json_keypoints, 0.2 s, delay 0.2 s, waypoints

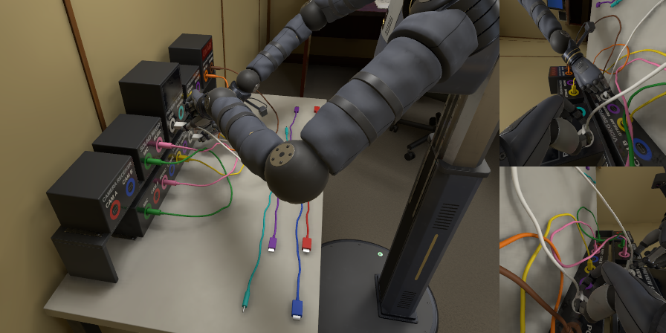R 590 -79 53, 72 6 -69, -6 100 2, 7, tips 15 32 123, 16 62 125, 7 45 63, -10 43 56, -22 42 51. L 589 41 167, 75 -6 -66, 3 100 -5, 7, tips 16 -32 124, 15 -62 126, 6 -46 62, -10 -43 56, -22 -42 51. Base. Camera 266 829 673, 15 -78 -61, -98 -18 0
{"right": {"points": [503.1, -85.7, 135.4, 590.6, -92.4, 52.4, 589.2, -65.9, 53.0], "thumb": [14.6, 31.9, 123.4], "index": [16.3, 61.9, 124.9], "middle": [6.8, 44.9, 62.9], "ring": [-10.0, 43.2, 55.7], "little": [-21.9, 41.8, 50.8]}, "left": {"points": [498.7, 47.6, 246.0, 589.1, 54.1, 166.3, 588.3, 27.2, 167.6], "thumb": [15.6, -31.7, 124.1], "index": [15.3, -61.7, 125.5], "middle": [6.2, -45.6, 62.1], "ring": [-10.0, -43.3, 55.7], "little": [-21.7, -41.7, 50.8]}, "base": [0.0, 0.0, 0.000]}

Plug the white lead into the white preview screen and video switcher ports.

{"right": {"points": [506.3, -84.0, 134.8, 593.7, -89.0, 52.0, 592.7, -69.0, 52.2], "thumb": [17.5, 50.8, 116.5], "index": [18.9, 43.0, 117.8], "middle": [6.8, 44.9, 63.0], "ring": [-10.1, 43.5, 55.4], "little": [-21.2, 41.0, 50.8]}, "left": {"points": [500.4, 47.8, 245.1, 591.1, 52.3, 165.9, 590.6, 32.3, 166.8], "thumb": [17.3, -51.9, 117.5], "index": [18.7, -40.9, 117.6], "middle": [6.1, -44.7, 63.1], "ring": [-10.1, -43.5, 55.5], "little": [-21.0, -40.9, 51.7]}, "base": [0.0, 0.0, 0.001]}
